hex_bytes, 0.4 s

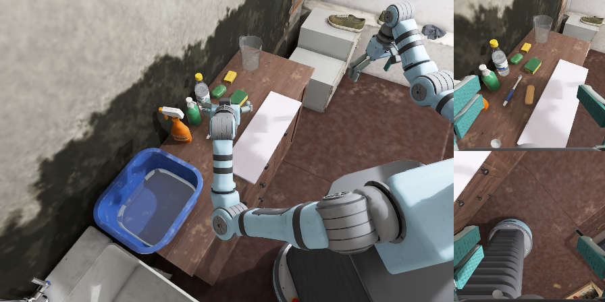R 467 736 741, 0 100 0, 97 0 25, 120. L -46 692 592, 2 56 83, 100 1 -3, 120. Camera 1063, -6 86 51, 100 7 0

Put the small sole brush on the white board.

802809801800800801000C487B7A8768367C8E4000
